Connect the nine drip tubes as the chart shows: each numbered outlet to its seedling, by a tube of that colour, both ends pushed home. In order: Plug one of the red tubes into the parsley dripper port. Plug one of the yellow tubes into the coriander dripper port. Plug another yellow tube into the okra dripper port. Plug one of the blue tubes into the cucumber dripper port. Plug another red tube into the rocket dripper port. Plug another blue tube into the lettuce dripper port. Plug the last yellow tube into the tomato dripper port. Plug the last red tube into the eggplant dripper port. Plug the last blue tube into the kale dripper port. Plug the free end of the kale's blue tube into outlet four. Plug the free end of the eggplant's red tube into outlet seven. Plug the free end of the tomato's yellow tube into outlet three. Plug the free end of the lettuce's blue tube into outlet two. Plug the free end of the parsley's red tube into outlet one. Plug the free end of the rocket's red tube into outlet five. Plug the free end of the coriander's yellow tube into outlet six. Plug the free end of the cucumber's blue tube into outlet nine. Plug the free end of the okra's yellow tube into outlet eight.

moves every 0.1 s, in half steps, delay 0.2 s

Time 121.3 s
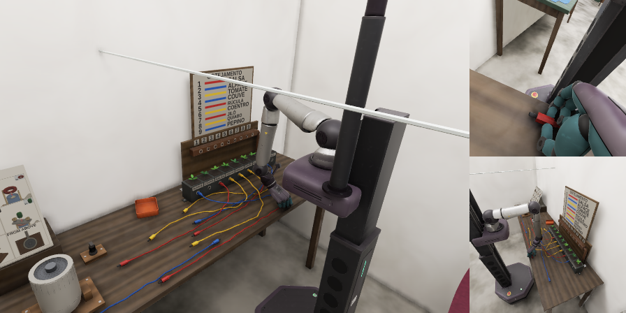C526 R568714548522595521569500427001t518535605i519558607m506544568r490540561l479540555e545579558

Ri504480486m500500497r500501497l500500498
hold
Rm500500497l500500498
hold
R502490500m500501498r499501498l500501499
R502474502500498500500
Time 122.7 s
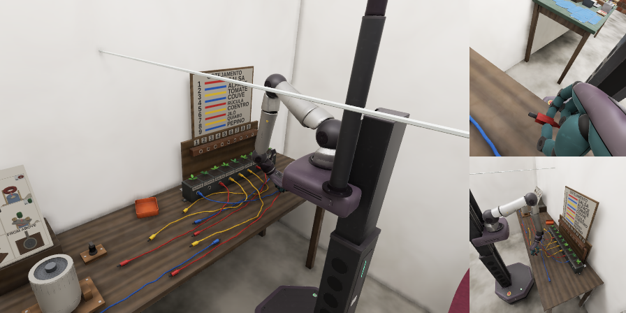C526 R566696566514595528588500453002t518535606i519558607m506545563r490542556l478541551e544562552

R492458627506448497500
R498468629506446499500
R508480632506444499500
R516492633506444499500e509510511
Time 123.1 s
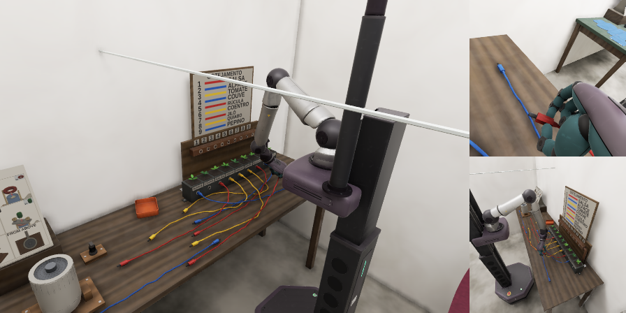C526 R564688588506594533598500483002t518535606i519558607m506545563r490542556l478541551e546557551

R526506632506444499500e510524517
R536518629506446501500e512536523
R544526626504446502500
R546530624504448502500
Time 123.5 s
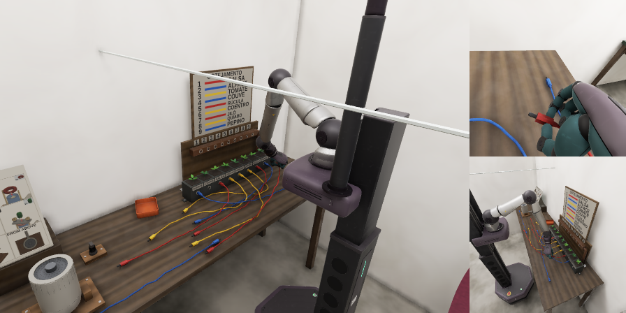C526 R567689611494593536599500516002t518535606i519558607m506545563r490542556l478541551e549560554

R546532624504448502500
R544536624506446503500
R533542613504448504500
R514554591502452502500
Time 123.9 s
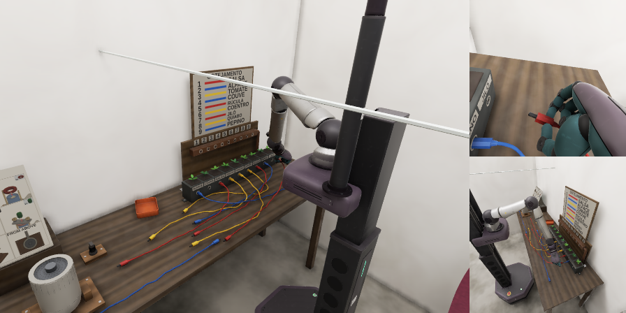C526 R574694634482592535589500546002t518535606i519558607m506545563r490542556l478541551e554570560

R498556564502462502500
R490548539502472502500
R490532519502484504500
hold
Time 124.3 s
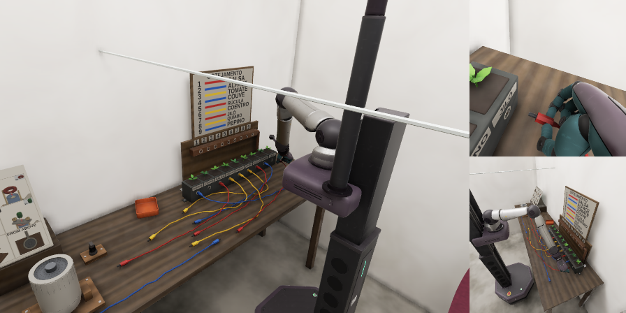C526 R575703647474592530575500566002t518535606i519558607m506545563r490542556l478541551e562581565

R498506500
hold
hold
hold
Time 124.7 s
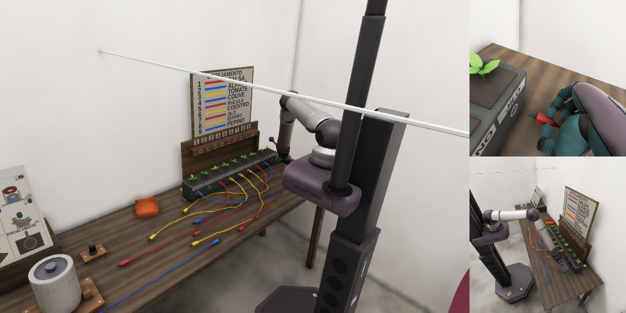C526 R574705648472591529573500569002t518535606i519558607m506545563r490542556l478541551e565583567

hold
hold
R500498496
hold
R500498496
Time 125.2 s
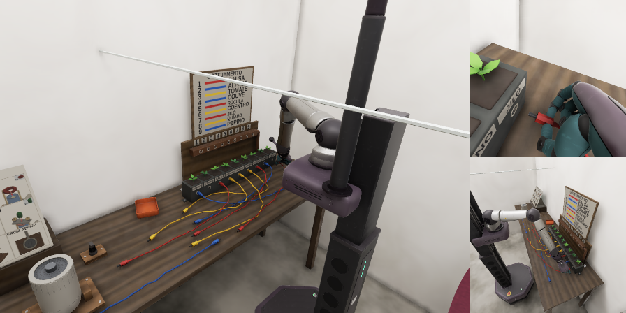C526 R574705648472591530573500568002t518535606i519558607m506545563r490542556l478541551e565583567

hold
hold
hold
hold
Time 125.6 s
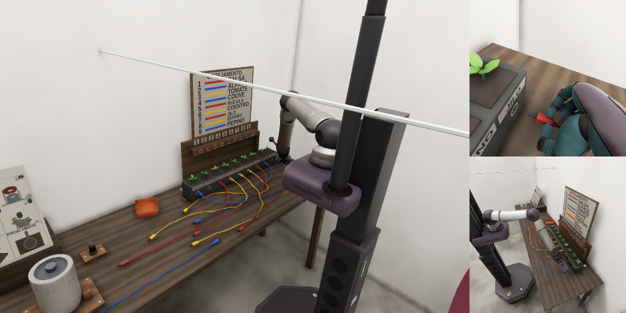C526 R574705648472591530573500568002t518535606i519558607m506545563r490542556l478541551e565583567

R506504495495502492500e457516488
R498500502491504491500e415532474
R485494509493504491500e415532472
R477488514493502493500e457518486
